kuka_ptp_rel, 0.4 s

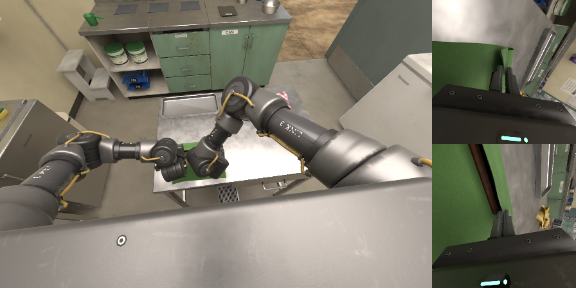R joints 77 -18 -141 98 -82 -58 140, 476 -36 876, 74 -1 -67, 67 -1 74, 2. L joints 56 20 -102 109 -65 -86 77, 478 117 876, 74 0 -67, 67 -1 74, 8. Torso joints 858. Base. Head -7 60. Camera 117 -9 1537, 49 -6 -87, -12 -99 0

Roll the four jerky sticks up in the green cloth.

R: PTP_REL {A1 0.03, A2 0.04, A3 -0.04, A4 0.01, A5 0.14, A6 -0.02, A7 -0.08}
R: GRIP(16.9)
L: PTP_REL {A1 0.01, A2 -0.06, A3 0.01, A4 -0.07, A5 -0.01, A6 0.04, A7 0.00}
L: GRIP(16.9)
